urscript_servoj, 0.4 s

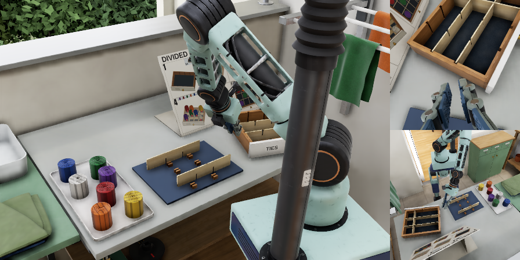R joints -49 44 -45 121 -26 10 93, 542 -43 98, 39 -46 -80, -76 -65 0, 16. Torso joints 387. Base. Camera -555 484 816, 81 -29 -51, -33 -94 1
servoj([-0.8637, 0.7668, -0.7860, 2.1042, -0.4622, 0.1804, 1.6217])
rq_move(225)
set_torso([0.387])
set_base([0.000, 0.000, 0.0000])

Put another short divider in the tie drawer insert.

servoj([-1.0787, 0.7767, -0.7518, 2.0517, -0.3101, 0.4938, 1.8583])
set_base([0.000, 0.000, -0.0005])
